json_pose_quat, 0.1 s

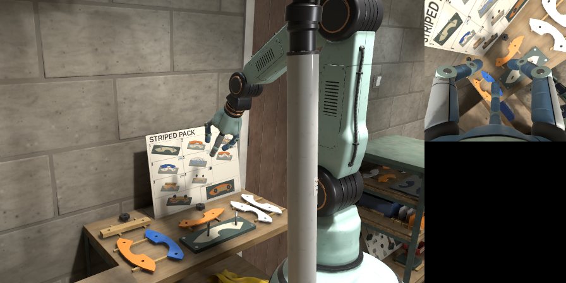R 406 -79 1145, 52 -10 -85, -85 -6 -52, 51, tips 0 -33 147, 29 17 147, -29 17 147. Base. Camera -340 767 1480, 64 -72 -27, -74 -67 2
{"arm": {"position": [0.406, -0.079, 1.145], "rotation": [0.151, -0.692, 0.667, -0.231], "gripper": 0.051, "thumb": [0.000, -0.033, 0.147], "index": [0.029, 0.017, 0.147], "middle": [-0.029, 0.017, 0.147]}, "base": [0.000, 0.000, 0.000]}

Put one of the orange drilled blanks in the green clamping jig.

{"arm": {"position": [0.405, -0.080, 1.142], "thumb": [0.000, -0.034, 0.147]}}
